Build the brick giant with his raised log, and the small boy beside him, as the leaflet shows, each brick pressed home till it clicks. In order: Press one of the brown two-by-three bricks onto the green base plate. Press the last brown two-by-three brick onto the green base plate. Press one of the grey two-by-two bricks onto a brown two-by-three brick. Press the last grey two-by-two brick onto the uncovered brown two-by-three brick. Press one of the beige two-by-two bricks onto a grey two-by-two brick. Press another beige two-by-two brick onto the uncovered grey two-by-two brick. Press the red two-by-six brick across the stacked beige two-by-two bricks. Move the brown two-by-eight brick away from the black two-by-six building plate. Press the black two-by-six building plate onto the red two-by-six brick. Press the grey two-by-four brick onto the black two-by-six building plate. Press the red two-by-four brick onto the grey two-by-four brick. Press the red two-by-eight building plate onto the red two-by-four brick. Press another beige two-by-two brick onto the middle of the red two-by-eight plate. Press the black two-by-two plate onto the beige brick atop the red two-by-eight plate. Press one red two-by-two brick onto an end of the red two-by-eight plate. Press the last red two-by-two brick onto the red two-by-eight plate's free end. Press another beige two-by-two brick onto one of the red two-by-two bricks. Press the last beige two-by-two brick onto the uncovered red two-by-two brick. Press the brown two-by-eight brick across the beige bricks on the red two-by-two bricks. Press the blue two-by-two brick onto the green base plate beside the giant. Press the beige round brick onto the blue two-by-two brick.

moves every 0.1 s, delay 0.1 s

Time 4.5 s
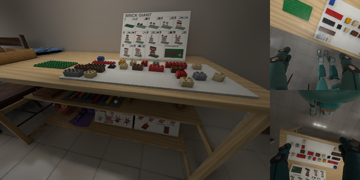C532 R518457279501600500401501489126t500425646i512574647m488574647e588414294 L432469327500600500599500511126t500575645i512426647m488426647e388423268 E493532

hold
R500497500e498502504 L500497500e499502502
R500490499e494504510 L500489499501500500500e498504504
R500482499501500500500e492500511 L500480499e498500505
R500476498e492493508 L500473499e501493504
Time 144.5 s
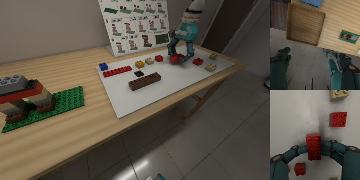C546 R552549352500600501457499590026t500476629i512519630m488519630e601445321 L370469232500600500578500563126t500575645i512426647m488426647e389433163 E461546

R472476485
R460485479
R453490477
R452491476e472503517
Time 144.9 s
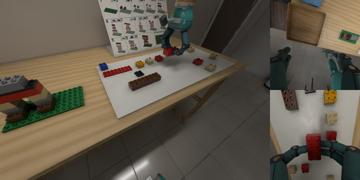C546 R539541346501600501457500590026t500476629i512519630m488519630e599444323 L370469232500600500578500563126t500575645i512426647m488426647e389433163 E461546

R453492475e469502517
R454492475e467503516
R453492475
R453491476499500501500
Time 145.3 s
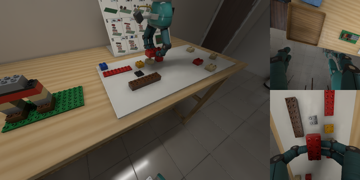C546 R518538335501600501457499590026t500476629i512519630m488519630e586446330 L370469232500600500578500563126t500575645i512426647m488426647e389433163 E461546

R454493475
R453491476
R453491475e452501507
R453492475e451499504
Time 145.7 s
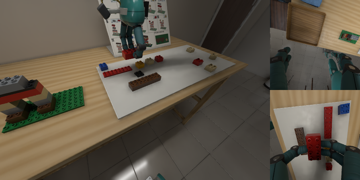C546 R497534324500600500457500590026t500476629i512519630m488519630e568448336 L370470232500600500578500563126t500575645i512426647m488426647e389433163 E461546

R453492475
R454491475
R454491475
R454492476
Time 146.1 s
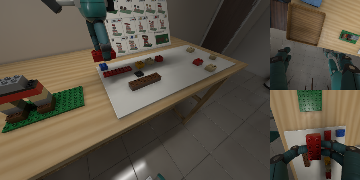C546 R477530313500600500457500590026t500476629i512519630m488519630e546449336 L370469232500600500578500563126t500575645i512426647m488426647e389433163 E461546

R453492475e452499487
R454492476e453498484
R454492476e454500481
R454494475e455503479
